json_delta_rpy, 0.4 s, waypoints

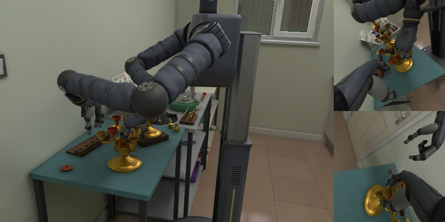R 333 112 170, 10 -32 -94, 96 29 1, 35, tips 15 20 124, 24 70 125, 6 70 125, -10 43 56, -22 42 51. L 470 200 254, 0 0 -100, 24 97 0, 50, tips 15 -14 125, 24 -79 125, 6 -80 126, -10 -41 66, -22 -40 60. Base. Camera 223 1152 656, -2 -94 -33, -100 1 3

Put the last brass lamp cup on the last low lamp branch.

{"right": {"position": {"x": -1.9, "y": -1.6, "z": -1.2}, "rotation": {"roll": 0.5, "pitch": 0.0, "yaw": 0.0}, "grip": 0.21, "thumb": {"thumb_x": 3.0, "thumb_y": 16.0, "thumb_z": -4.0}, "index": {"index_x": -1.2, "index_y": -8.4, "index_z": -2.0}, "middle": {"middle_x": -0.1, "middle_y": -5.4, "middle_z": -1.8}, "ring": {"ring_x": 0.1, "ring_y": -0.5, "ring_z": 0.3}, "little": {"little_x": 0.5, "little_y": -0.5, "little_z": 0.1}}, "left": {"position": {"x": 0.2, "y": -0.5, "z": -0.3}, "grip": 0.53, "thumb": {"thumb_x": 0.2, "thumb_y": 0.1, "thumb_z": 0.0}, "index": {"index_x": 0.0, "index_y": 0.2, "index_z": 0.0}, "middle": {"middle_x": 0.0, "middle_y": -0.1, "middle_z": 0.0}, "ring": {"ring_x": 0.0, "ring_y": 0.0, "ring_z": 0.1}, "little": {"little_x": 0.2, "little_y": 0.0, "little_z": 0.1}}, "base": {"forward": -0.1, "left": 0.0, "turn_left": 0.0}}
